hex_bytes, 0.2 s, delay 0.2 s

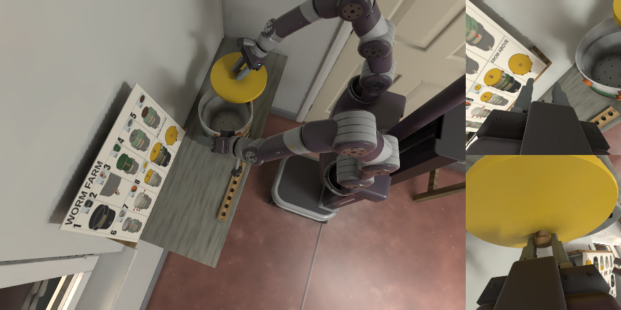R 4 941 645, -59 78 -22, 37 1 -93, 32. L -104 875 335, -75 54 38, 66 68 32, 40. Base. Camera 1310, -2 95 30, 100 2 0

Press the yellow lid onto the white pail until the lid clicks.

79888685B7F07FB7EBC2C7F87FC802800800800932800800800
